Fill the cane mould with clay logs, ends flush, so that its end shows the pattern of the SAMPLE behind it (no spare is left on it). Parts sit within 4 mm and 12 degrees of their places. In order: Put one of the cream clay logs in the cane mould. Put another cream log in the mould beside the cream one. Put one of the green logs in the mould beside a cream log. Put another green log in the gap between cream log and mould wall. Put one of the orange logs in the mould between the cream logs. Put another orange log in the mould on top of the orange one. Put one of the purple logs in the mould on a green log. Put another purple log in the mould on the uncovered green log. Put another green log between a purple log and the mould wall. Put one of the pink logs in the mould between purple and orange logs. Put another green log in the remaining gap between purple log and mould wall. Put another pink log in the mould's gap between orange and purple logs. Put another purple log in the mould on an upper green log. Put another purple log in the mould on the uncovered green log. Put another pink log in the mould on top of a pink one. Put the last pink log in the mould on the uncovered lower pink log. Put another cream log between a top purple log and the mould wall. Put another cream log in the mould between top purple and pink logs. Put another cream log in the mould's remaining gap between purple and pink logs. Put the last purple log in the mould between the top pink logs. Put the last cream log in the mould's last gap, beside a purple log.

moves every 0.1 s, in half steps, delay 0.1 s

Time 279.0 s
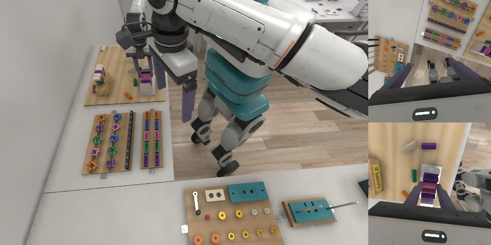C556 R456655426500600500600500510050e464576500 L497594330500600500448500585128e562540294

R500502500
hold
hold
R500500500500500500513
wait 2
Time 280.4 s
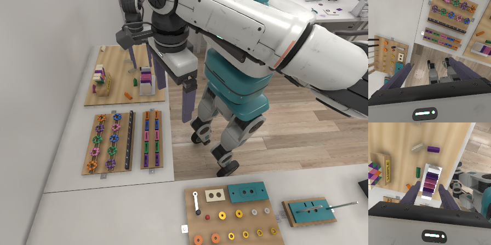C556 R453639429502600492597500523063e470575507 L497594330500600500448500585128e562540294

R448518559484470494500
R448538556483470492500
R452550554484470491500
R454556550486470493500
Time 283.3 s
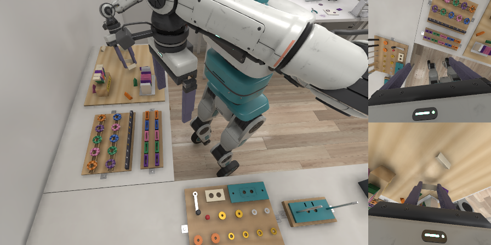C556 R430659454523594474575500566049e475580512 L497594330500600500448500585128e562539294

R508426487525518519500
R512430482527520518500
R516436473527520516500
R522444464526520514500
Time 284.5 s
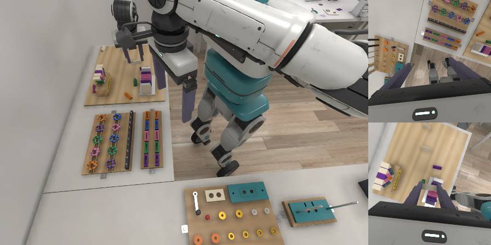C556 R448634427490593535596499528049e457564482 L497594330500600500448500585128e562539294

R536530445529520507500e488468359
R532536450528518506500e495498369
R526544459522514505500
R519544471516510502500
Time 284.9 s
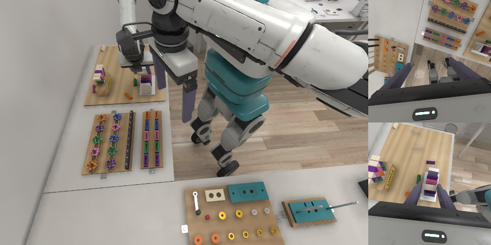C556 R455640417492584554599500515049e454559452 L497594329500600500448500585128e562539294

R510528486507504500500
hold
hold
hold
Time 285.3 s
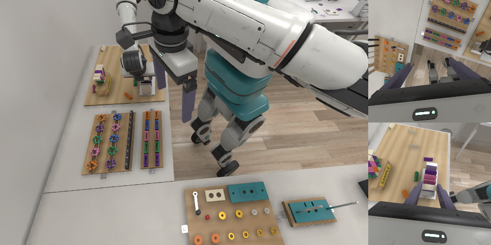C556 R457646413494579561599500510049e454564441 L497594330500600500448500585128e562539294

hold
hold
R500514500
R500526500
R500526500
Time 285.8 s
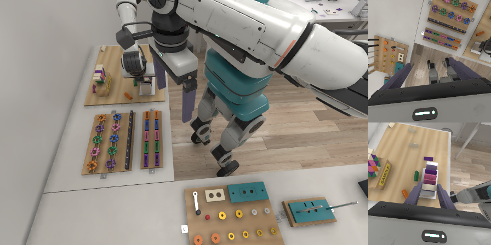C556 R457648413494579561599500510049e454564441 L497594330500600500448500585128e562540294

R500516500
R500508500
hold
hold
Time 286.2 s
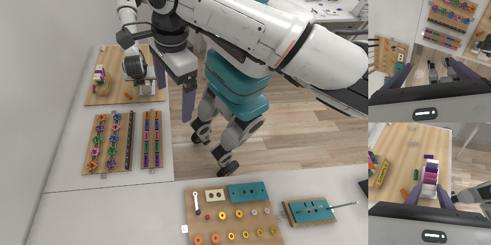C556 R457651413494579561599500510049e453566441 L497594330500600500448500585128e562540294

hold
R500500500500500500513
hold
hold
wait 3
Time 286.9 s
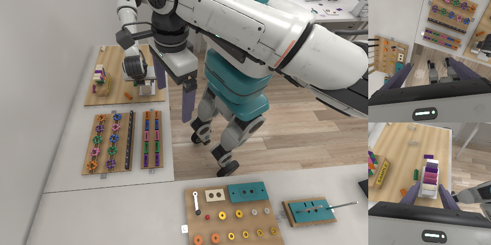C556 R457651413494579561599500510062e453566441 L497594330500600500448500585128e562540294

R500486500
R498460501
R489448519497500499500
R473452549493500500500
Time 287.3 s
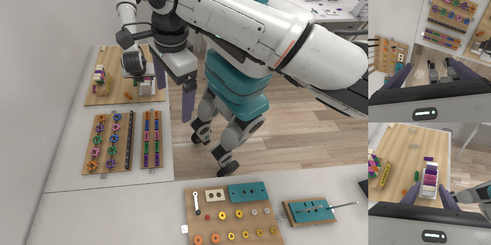C556 R457645414494580560599500511062e454564442 L497594329500600500448500585128e562540294

R458468574490502499500
R450488584492500498500e505488605
R450504584492500498500e510498602
R450512584490500499500e514510601
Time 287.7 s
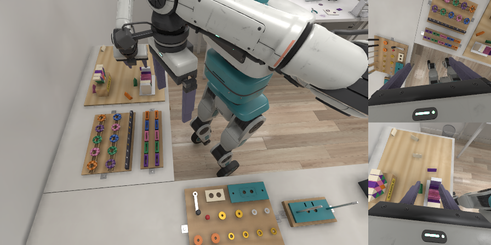C556 R447640430494584554599500510062e454560462 L497594330500600500448500585128e562540294

R451518585490500499500e520516599
R451522585490500499500
R452528583490500499500
R450532581490500499500
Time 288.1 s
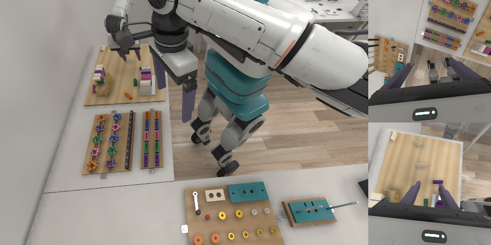C556 R436644449496588547599500510062e458563484 L497594330500600500448500585128e562540294

R452536580490498499500
R454542579491498501500
R460544567493500500500
R472544548496500501500
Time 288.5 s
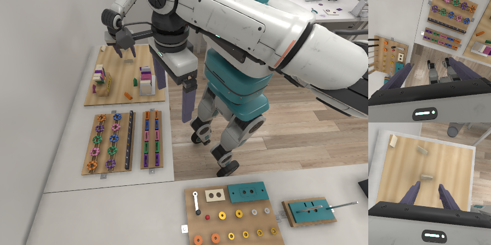C556 R427652464496591541599500511062e465570500 L497594330500600500448500585128e562539294

R484534527498500501500
R495516511498500501500
hold
hold
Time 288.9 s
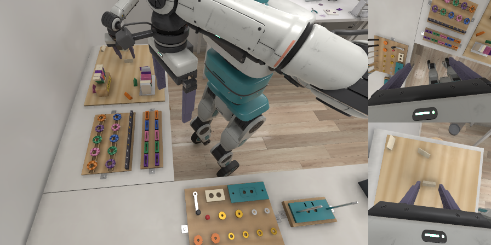C556 R423659471496592538599500511062e467573503 L497594330500600500448500585128e562539294

hold
hold
R499500498
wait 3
R500522500e496518498
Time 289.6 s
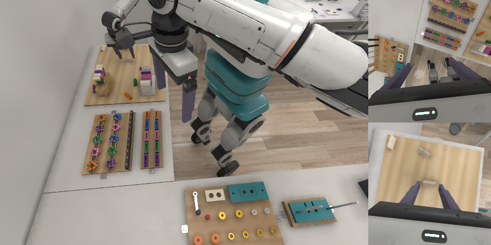C556 R423659471496592538599500511062e467573503 L497594330500600500448500585128e562539294

R500542500e496522498
R501540502e493518493
R500524500
R500512500
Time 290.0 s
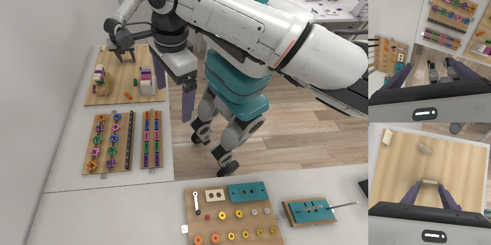C556 R423666471496592538599500511062e466577502 L497594330500600500448500585128e562539294

hold
hold
hold
R500500500500500500481
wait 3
